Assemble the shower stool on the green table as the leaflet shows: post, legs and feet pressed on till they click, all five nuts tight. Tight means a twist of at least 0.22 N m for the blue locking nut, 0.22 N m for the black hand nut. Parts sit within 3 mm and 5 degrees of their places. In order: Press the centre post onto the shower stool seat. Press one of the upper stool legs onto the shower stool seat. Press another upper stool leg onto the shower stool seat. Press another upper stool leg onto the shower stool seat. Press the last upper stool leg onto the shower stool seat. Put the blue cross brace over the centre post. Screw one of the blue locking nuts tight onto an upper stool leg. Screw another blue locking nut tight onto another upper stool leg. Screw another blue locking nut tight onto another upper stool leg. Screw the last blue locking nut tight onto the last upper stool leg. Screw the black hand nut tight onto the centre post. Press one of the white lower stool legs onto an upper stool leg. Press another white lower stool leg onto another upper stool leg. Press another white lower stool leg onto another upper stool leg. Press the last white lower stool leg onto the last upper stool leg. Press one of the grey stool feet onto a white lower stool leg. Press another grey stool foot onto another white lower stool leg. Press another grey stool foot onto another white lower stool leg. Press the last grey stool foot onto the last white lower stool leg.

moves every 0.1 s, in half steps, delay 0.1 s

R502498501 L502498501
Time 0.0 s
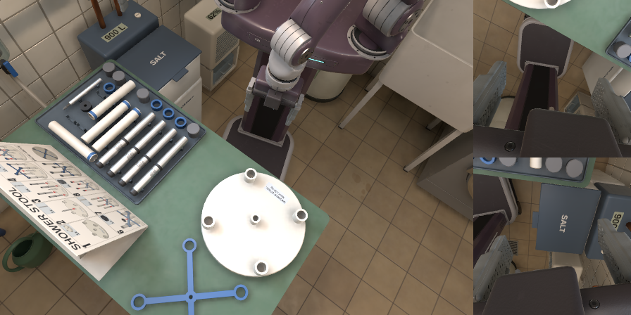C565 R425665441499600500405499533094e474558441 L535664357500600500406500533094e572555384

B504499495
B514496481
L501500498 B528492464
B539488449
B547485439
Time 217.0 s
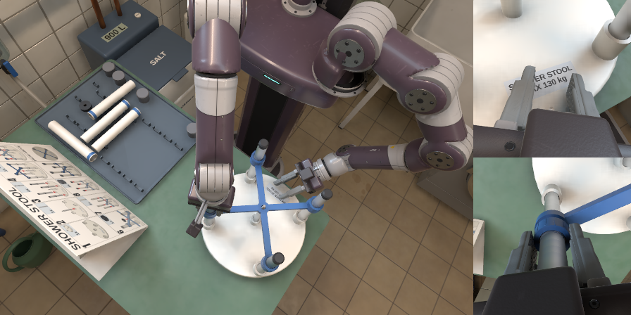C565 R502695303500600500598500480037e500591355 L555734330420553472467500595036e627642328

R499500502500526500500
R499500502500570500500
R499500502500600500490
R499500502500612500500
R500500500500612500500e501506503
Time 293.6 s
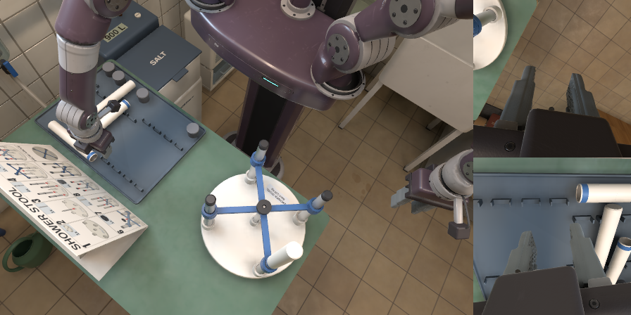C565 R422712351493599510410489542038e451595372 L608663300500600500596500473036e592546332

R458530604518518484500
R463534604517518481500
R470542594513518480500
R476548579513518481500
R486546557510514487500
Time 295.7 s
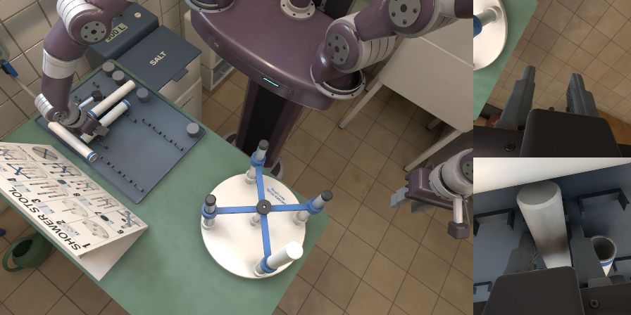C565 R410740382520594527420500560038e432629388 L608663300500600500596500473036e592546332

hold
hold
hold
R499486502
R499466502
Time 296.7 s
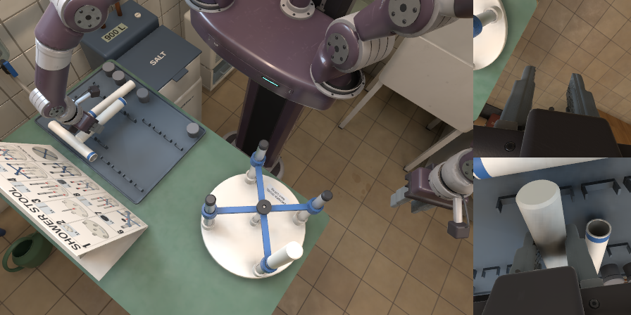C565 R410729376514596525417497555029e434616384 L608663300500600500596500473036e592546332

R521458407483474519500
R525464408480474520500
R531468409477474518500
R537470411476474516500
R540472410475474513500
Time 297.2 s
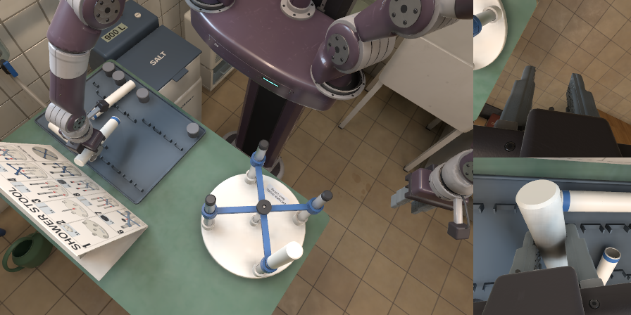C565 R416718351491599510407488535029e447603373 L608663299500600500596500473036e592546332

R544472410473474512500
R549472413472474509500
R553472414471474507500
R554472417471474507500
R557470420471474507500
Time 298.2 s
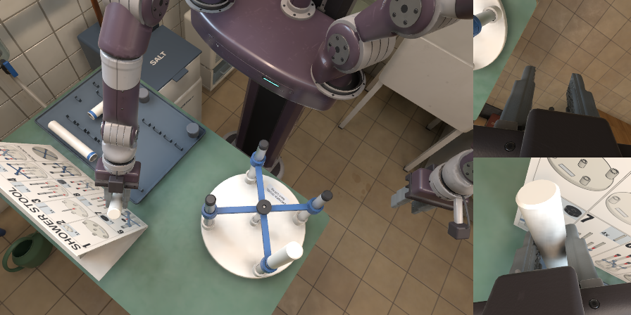C565 R445702305484587454402480496029e469592365 L608663299500600500596500473036e592546332

R577450440471472500500
R582446447472470499500
R588442454474470495500
R591440462475470491500
R596440470478468490500
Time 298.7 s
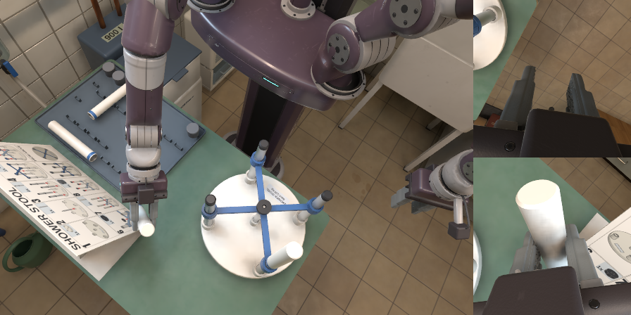C565 R463691291496575434405476479029e477587363 L608663299500600500596500473036e592546332

R599440478481468489500
R602438486483468488500
R603440495486470487500
R604440502489470486500
R603442508491470485500
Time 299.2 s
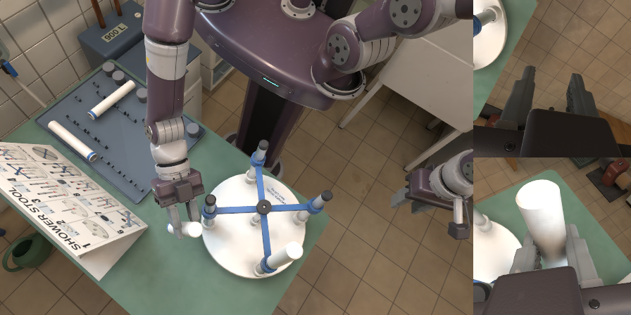C565 R493673284524561424413479456029e485579364 L608663299500600500596500473036e591546332

R601442514492470483500
R601442518494470484500
R602444525496472485500
R603444528496472485500
R602446532496472485500
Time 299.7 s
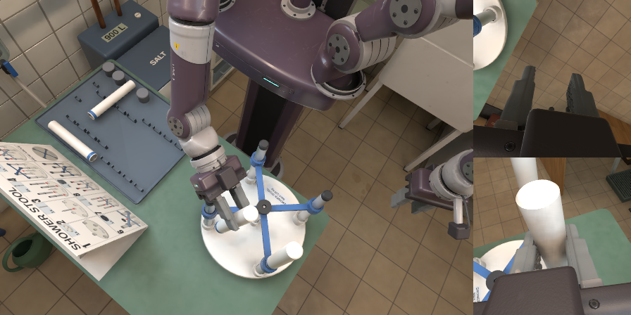C565 R520659288550551430425486435029e493571367 L608663299500600500596500473036e591546332

R602450536498472486500
R601454538499472487500
R602456541499472487500
R601462544499472487500
R601468544499472487500
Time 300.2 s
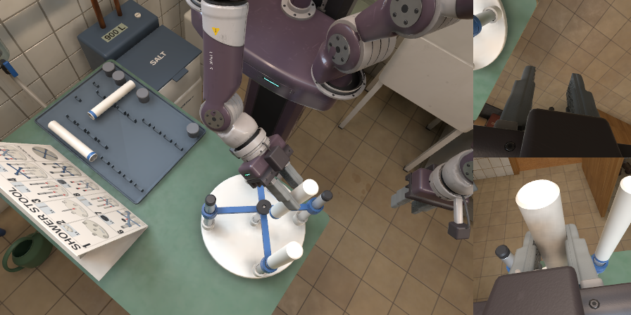C565 R545647296570544443440493421029e502566370 L608663300500600500596500473036e591546332

R591474542501476487500
R576480536500480489500
R556488527501484492500
R539492520501488494500
R525496513500492496500
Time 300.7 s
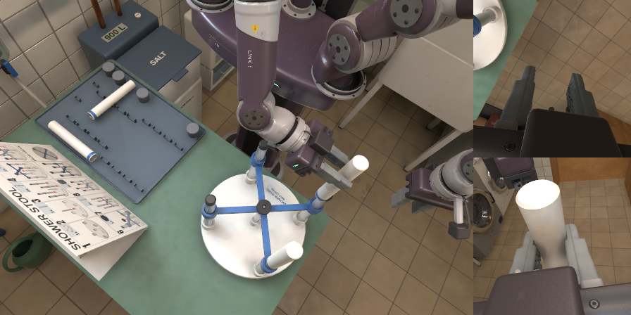C565 R571640307585536461459499409029e510566371 L608663300500600500596500473036e591546332

hold
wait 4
R498498504
hold
hold
R498498504
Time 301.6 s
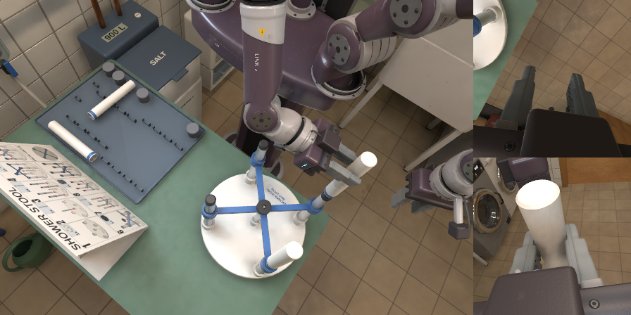C565 R574640308587534464462500407029e511567370 L608663300500600500596500473036e591546332

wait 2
R500504500
R499512497
R498518499
R497522501
R498528504
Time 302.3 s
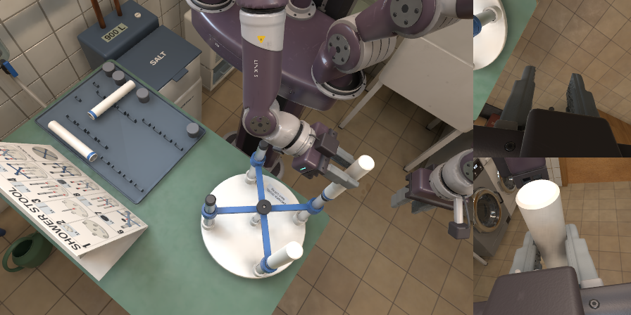C565 R574643307587534464462500407029e512569369 L608663300500600500596500473036e591546332

R498536504
R500542504
R500546504
R498542504
R498536504
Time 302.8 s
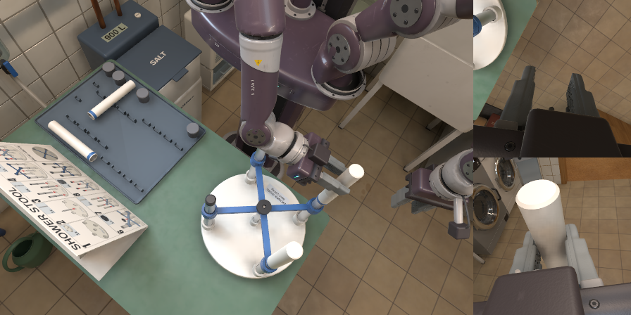C565 R574654307587534464462499407029e513576365 L608663300500600500596500473036e591546332

R498526504501500503500
R500518504
R498522505502500505500
R498528504
R500528504503500508500
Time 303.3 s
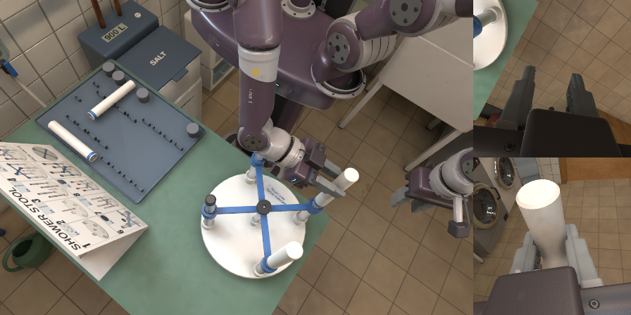C565 R574658307587534464462499407029e513580363 L608663300500600500596500473036e591546332

hold
hold
hold
R500510504502500501500
R500502504501500498500
R500494504
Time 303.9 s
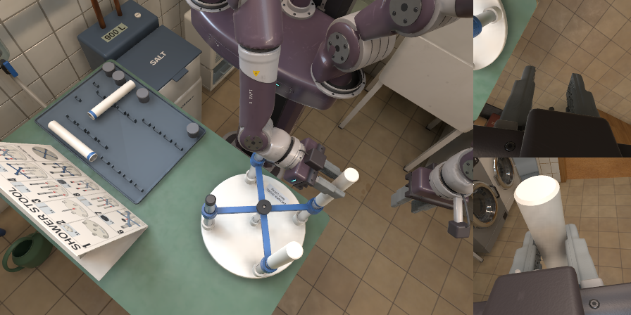C565 R574659307587534464462499407029e513581363 L608663300500600500596500473036e592546332

R500488504
R500486504
hold
hold
hold
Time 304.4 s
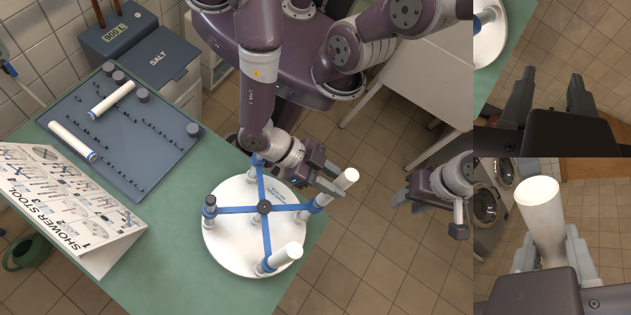C565 R574658307587534464462500407029e513580363 L608663299500600500596500473036e591546333

hold
hold
R500500504
R500506504
hold
R496502505
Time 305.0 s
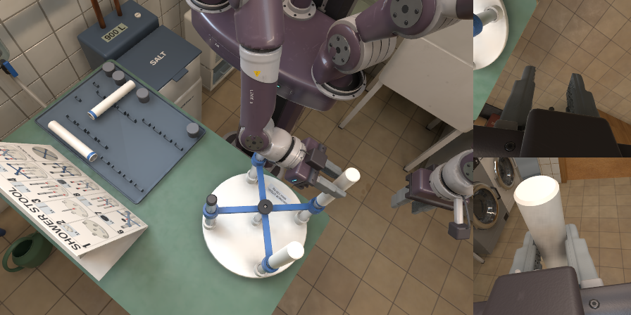C565 R574659307587534464462500408029e514580363 L608663299500600500596500473036e591546332

hold
hold
R494500504500500500510
R494500504500500500509
hold
R498502504
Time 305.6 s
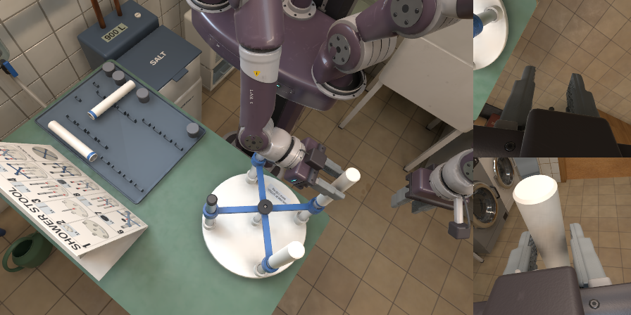C565 R574659307587534464462499408038e513580363 L608663300500600500596500473036e591546332

R490498509
R469494517
R442494523503506499500
R421498524510514498500
R406502524518524499500
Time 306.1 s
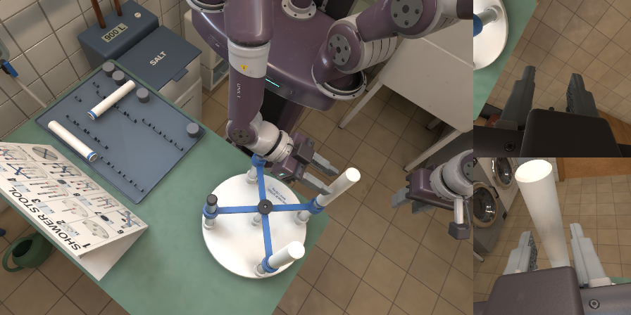C565 R567658310586534463460500408038e510578364 L609663299500600500596500473036e591546332

R395510524524534500500
R387518522529542500500
R385524523529544500500
R385526523529546500500
R385530523529546500500
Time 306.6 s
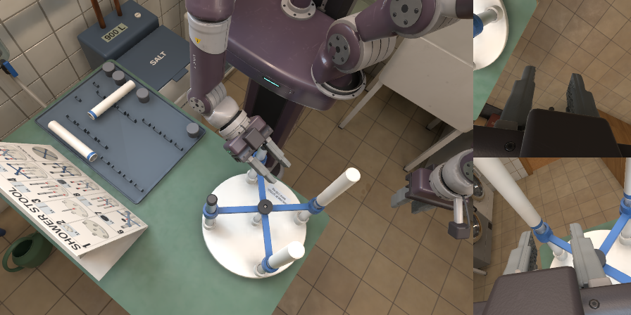C565 R537662316570544444432520430038e497571369 L608663300500600500596500473036e591546332

R385532523528548497500
R385534523527548499500
R387536524527548499500
R386536526527550499500
R387536529525550498500
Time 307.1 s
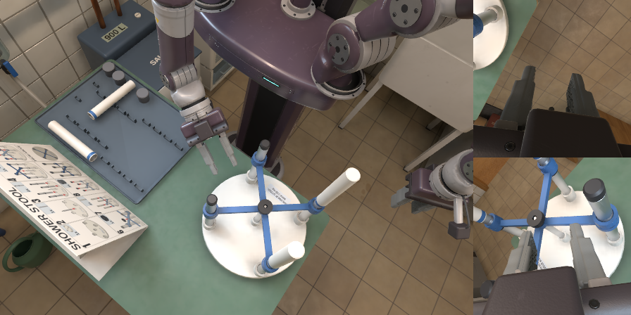C565 R507670321545558432411535471038e484569373 L608663300500600500596500473036e592546332

R388536531525550498500
R387538533525550498500
R386538535525550498500
R387538538525550498500
R388538540527552499500
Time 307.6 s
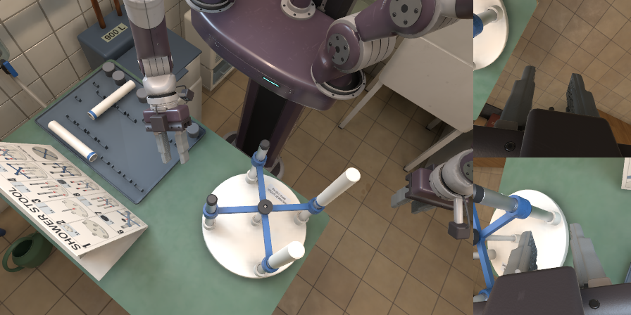C565 R477680329516572433410539520038e473570376 L608663300500600500596500473036e592546332

R389540543525552498500
R390540546525552498500
R391540548526550496500
R392538546526550496500
R393538549524550495500
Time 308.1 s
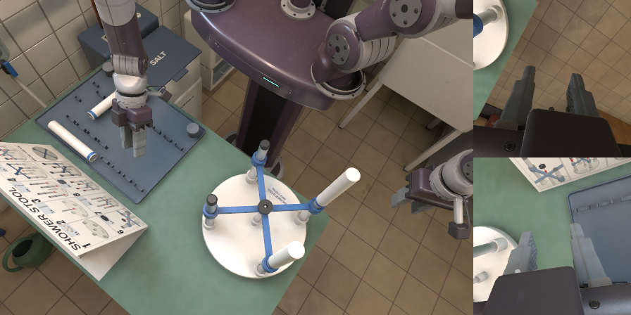C565 R449691340493585448430533564038e461573379 L608663300500600500596500473036e592546332

R394538552525550493500
R396536552523552493500
R396534552522552494500
R398536553522552494500
R400536554521552492500
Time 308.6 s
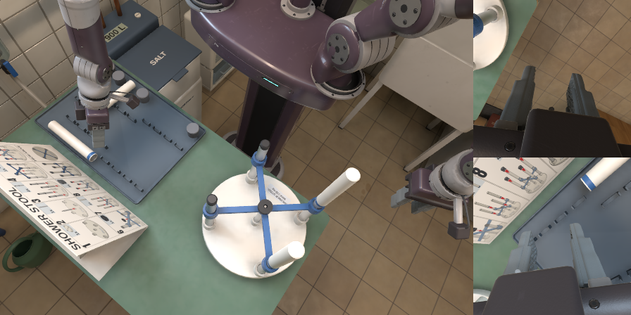C565 R421701352481594473469520593038e449579382 L608663300500600500596500473036e592546332

R401538555517554490500
R401538555516554489500
R403544556514556489500
R410552554512560488500
R424560549507562484500
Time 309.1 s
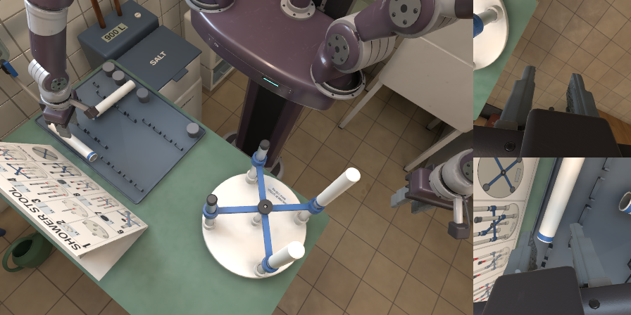C565 R399711364483598494513508599038e436593387 L608663300500600500596500473036e592546332

R438566541502560481500
R458562530498550484500
R477550518496536489500
R490530509496522494500
R498512504
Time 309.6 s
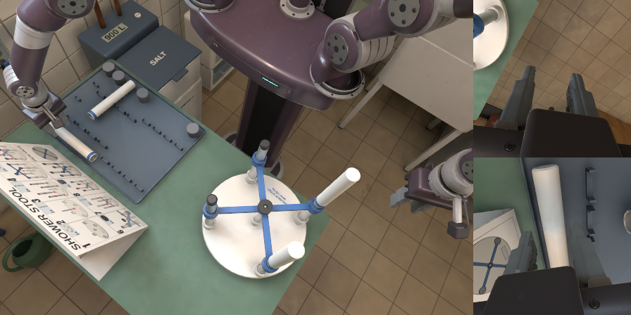C565 R384728374499600500558500581038e427617393 L608663300500600500596500473036e592546332

R501502503
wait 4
R502498501
hold
hold
hold
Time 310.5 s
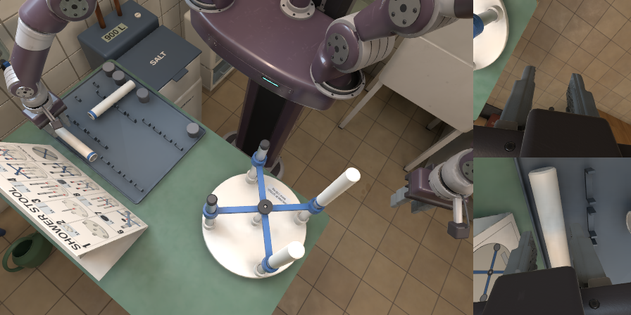C565 R384729374499600500560501580038e426619394 L608663300500600500596500473036e592546332

R502514501500502500500
R502528501498502499500
R502538501
R502540501
R501536503
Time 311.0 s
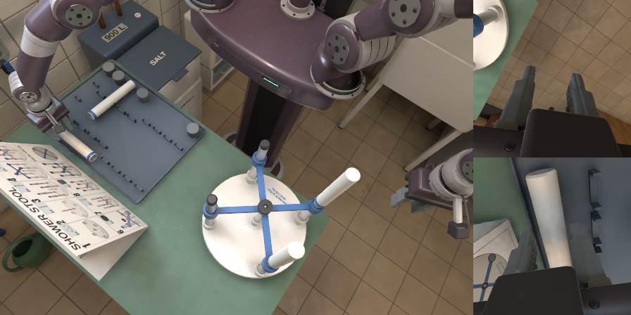C565 R384735374500600499561500580038e427625394 L608663300500600500596500473036e592546332

R501524503
R501512503
hold
hold
hold
R502498501500500500462
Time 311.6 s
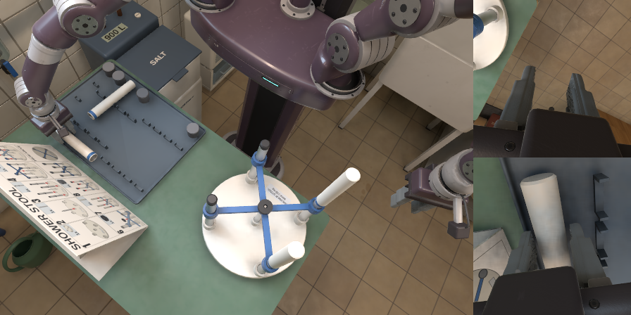C565 R384740374500600499561501580038e427631395 L608663300500600500596500473036e592546332

hold
hold
hold
hold
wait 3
R499486502
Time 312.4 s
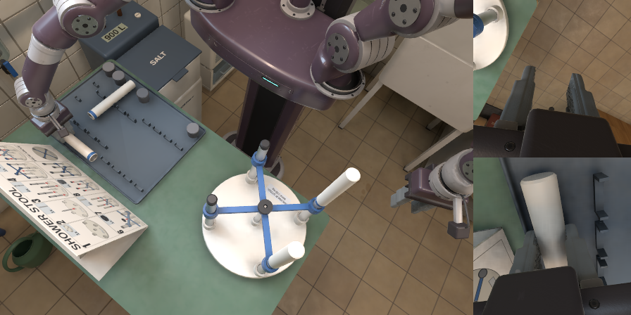C565 R385740374500600499561501580029e427631394 L608663300500600500596500473036e592546332

R499464502
R503444497497496501500
R512430488492490503500
R524420476487484505500
R534412463483480510500
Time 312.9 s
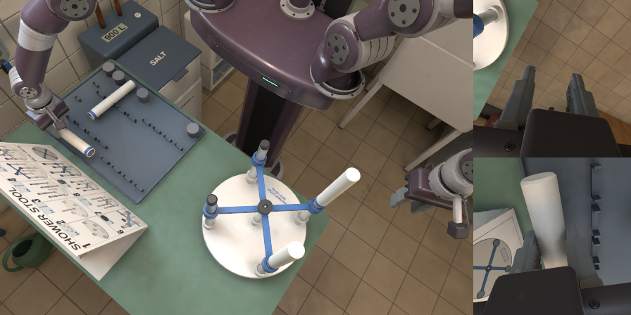C565 R385730372498600497558504582029e427619394 L608663300500600500596500473036e592546332

R543408451485478515500
R552412446488478517500
R558418443490476517500
R561426442494476519500
R563428442495476522500
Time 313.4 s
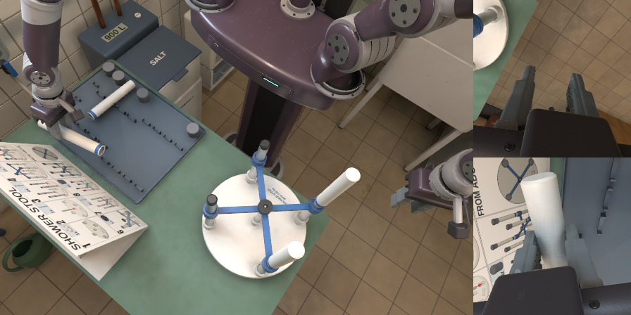C565 R398705358484597482537523590029e436592389 L608663300500600500596500473036e592546332

R567430442494476524500
R569432443491476525500
R572432446491474526500
R574432447491472526500
R576432446488472527500
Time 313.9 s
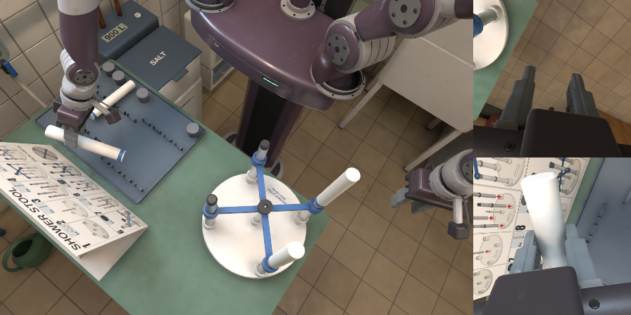C565 R416687343467590471509534594029e455575384 L608663300500600500596500473036e592546332

R578436447483470528500
R581436446482468527500e565466500 Le498500499
R582434447482466527500
R584434449480466526500
R585438452479464528500
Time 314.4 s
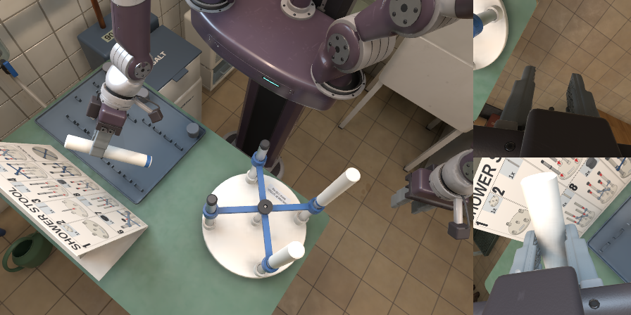C565 R437670329457574448473545585029e473565383 L608663299500600500596500473036e592546332

R586440453479464528500
R586440455479464528500
R587440457481464529500
R586442459480464531500
R587444462480464531500
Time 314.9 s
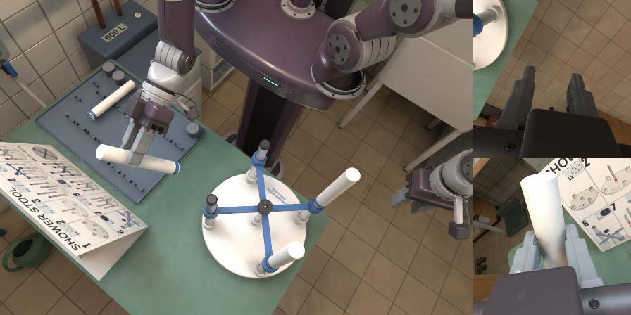C565 R458656318460554426441547566029e487561386 L608663300500600500596500473036e592546332

R587446466480464531500
R588448469480464531500
R587454471478464530500
R586458473477466532500
R581466475477466532500
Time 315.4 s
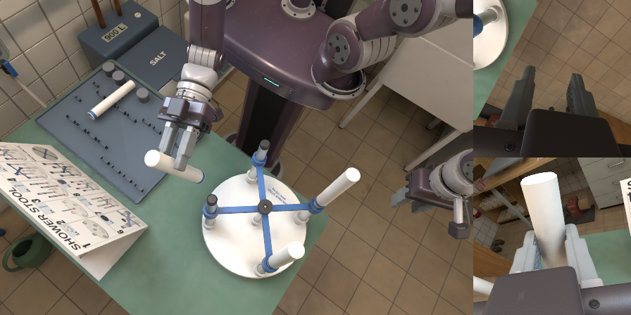C565 R481642309475530408413534535029e496561386 L608663300500600500596500473036e591546332

R576474477479466532500
R565484481479468532500
R550496487478472530500
R532506492480476526500
R517510496487482520500
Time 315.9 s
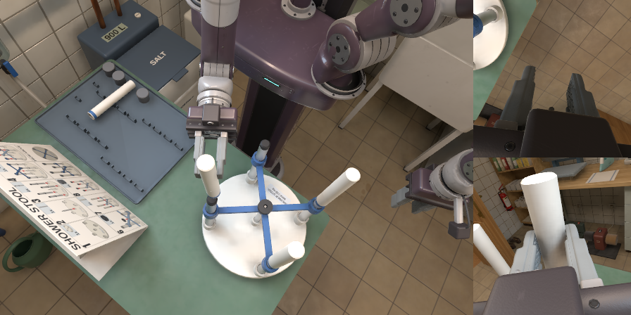C565 R501637303498505400400508502029e500568381 L608663300500600500596500473036e591546332

R507508499493490512500
R499504502496496505500
hold
hold
R501498503
R501502503
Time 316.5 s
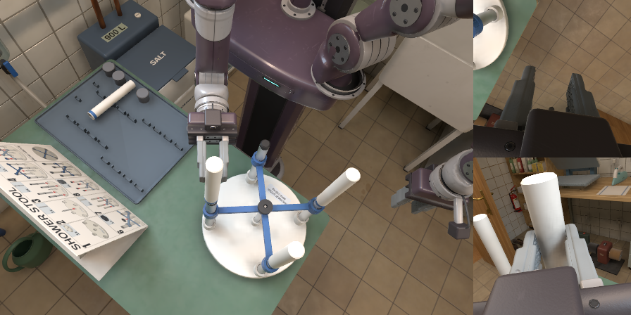C565 R502639302505500400400500495029e498573378 L608663300500600500596500473036e591546332

R503510503
R503516503
R502518505
R500524504
R498532504
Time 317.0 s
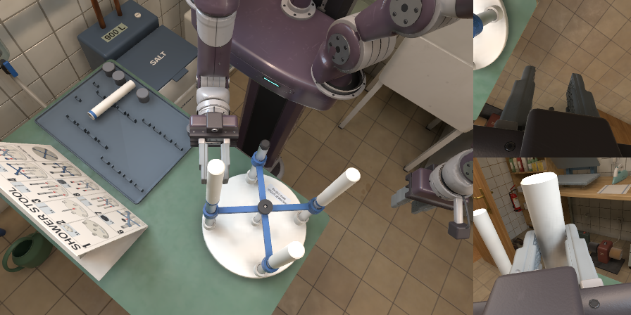C565 R503642302504500400400500496029e499576376 L608663300500600500596500473036e591546332

R498544504
R499546502
R499544502
R499540502502500501500
R499530502
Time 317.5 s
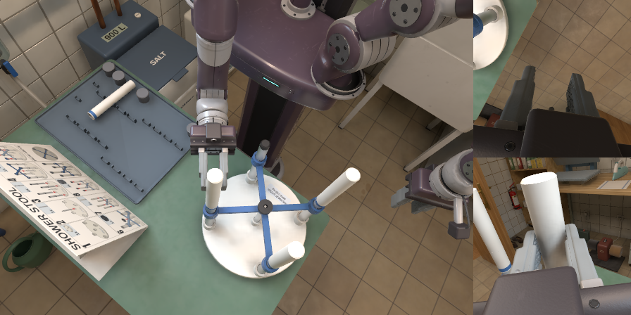C565 R503653302504500400400500496029e499586371 L608663300500600500596500473036e591546332

R500522504502500501500
R500516504504500500500
R498522504
R498526504507500499500
hold
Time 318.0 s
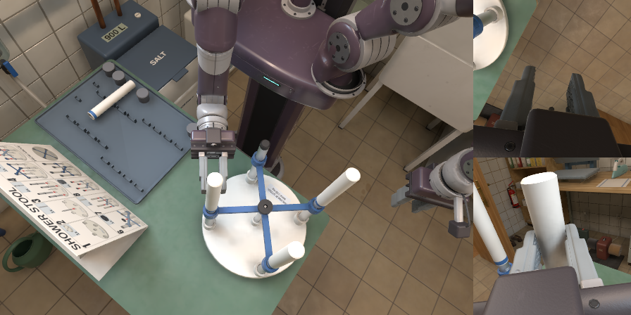C565 R503657302504499400400500496029e499590369 L608663300500600500596500473036e592546332

hold
hold
hold
R499512502507500499500
R499502502504500500500
R499494502503500499500
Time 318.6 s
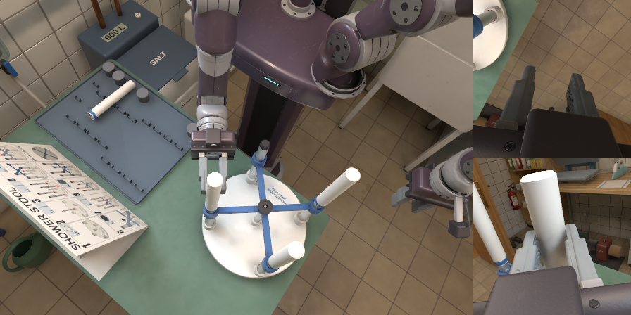C565 R503657302504499400400500496029e500591369 L609663300500600500596500473036e592546332

R499488502
hold
R498488504
hold
hold
